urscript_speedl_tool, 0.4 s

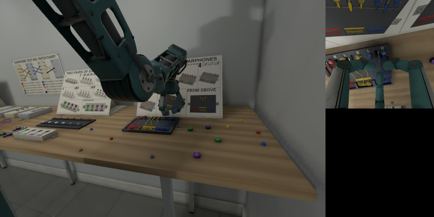R 9 213 596, 0 100 0, 51 0 -86, 18, tips 0 -18 137, 15 9 137, -15 9 137. Base. Camera 255, -3 30 95, 100 10 0

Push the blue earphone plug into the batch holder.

speedl(in_tool([0.009, -0.013, 0.057, 0.02, 0.00, 0.80]), a=5)
rq_move(223)
set_thumb([0.000, 0.000, 0.000])
set_index([0.000, 0.000, 0.000])
set_middle([0.000, 0.000, 0.000])
set_base([0.000, 0.000, 0.000])
